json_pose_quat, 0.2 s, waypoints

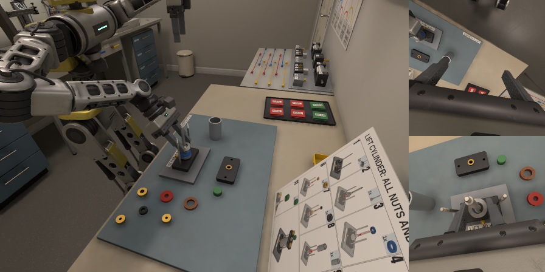R 432 -315 97, 59 -17 -79, -27 -96 0, 37. L 403 -26 359, 0 0 -100, 0 100 0, 110. Base. Camera 553 -843 526, -8 80 -60, 100 7 -5
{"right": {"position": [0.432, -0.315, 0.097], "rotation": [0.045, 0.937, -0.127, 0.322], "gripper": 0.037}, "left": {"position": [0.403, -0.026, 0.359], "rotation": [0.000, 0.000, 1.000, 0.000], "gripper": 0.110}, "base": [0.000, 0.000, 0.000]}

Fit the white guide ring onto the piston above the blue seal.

{"right": {"position": [0.432, -0.316, 0.090], "gripper": 0.027}}
